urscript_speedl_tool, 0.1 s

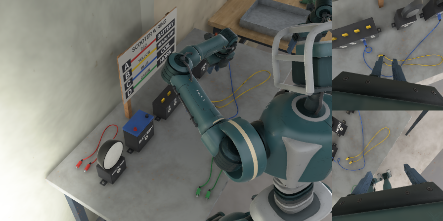R 526 814 1089, -5 98 21, 97 0 25, 88. L 196 938 1108, -13 95 28, 90 -1 44, 25. Base. Camera 1133, 0 73 68, 100 0 0

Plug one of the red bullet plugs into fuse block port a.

speedl(in_tool([0.000, 0.000, 0.000, 0.00, 0.00, 0.00]), a=5) # right
rq_move(50) # right
speedl(in_tool([-0.032, -0.204, -0.035, 0.21, 0.01, -0.64]), a=5) # left
rq_move(196) # left
set_base([0.000, 0.000, 0.00])
